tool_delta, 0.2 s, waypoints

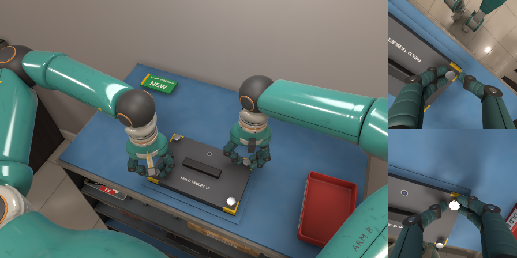R 107 649 399, 0 100 -1, 100 0 -7, 18, tips 0 -18 145, 12 17 146, -12 17 147. L -121 649 374, 0 100 1, -98 0 -20, 18, tips 0 18 145, 12 -17 147, -12 -17 146. Base. Camera 700, -3 79 61, 100 4 0

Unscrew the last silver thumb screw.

R502500500500500542493t500504500i500496500m500498501 L499499500500500541493t500496500i500502500m500505500 B500500500
